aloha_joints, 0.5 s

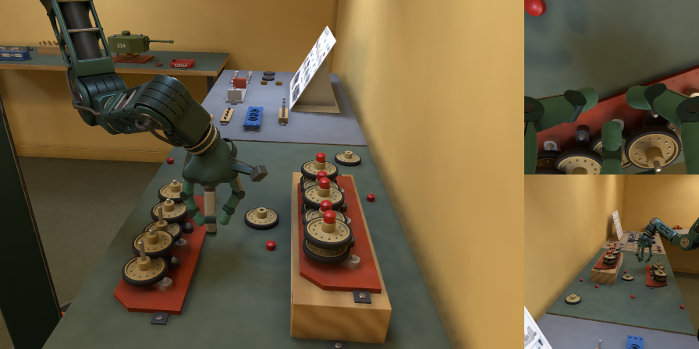R joints 81 23 87 41 -102 108, 217 -417 87, 0 0 -100, -100 -5 0, 29, tips 0 -22 152, 20 12 152, -20 12 153. Torso joints 725. Base. Camera -33 -985 500, 47 76 -46, 86 -52 2
[1.413, 0.410, 1.514, 0.708, -1.775, 1.882, 0.20, 0.000, -0.022, 0.152, 0.020, 0.012, 0.152, -0.020, 0.012, 0.153, 0.725, 0.000, 0.000, 0.000]

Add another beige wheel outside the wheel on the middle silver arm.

[1.328, 0.584, 1.141, 0.694, -1.861, 1.373, 0.22, 0.000, -0.024, 0.152, 0.021, 0.012, 0.152, -0.021, 0.013, 0.153, 0.725, 0.000, 0.000, 0.000]
